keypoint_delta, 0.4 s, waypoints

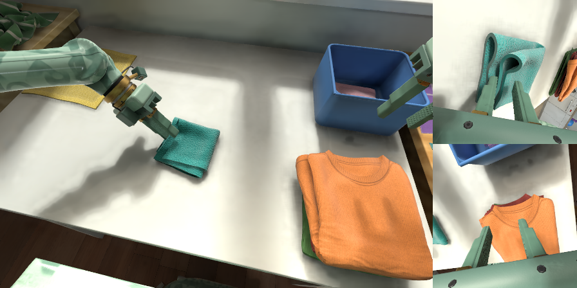R 301 262 225, -16 99 4, 94 17 -30, 41. L -114 411 295, 63 74 -24, 69 -68 -25, 24. Base. Head 12 57. Camera 449, 0 84 54, 100 0 0

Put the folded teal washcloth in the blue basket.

R461503505500500499500500499 L518483493449553519435530525 B500500500
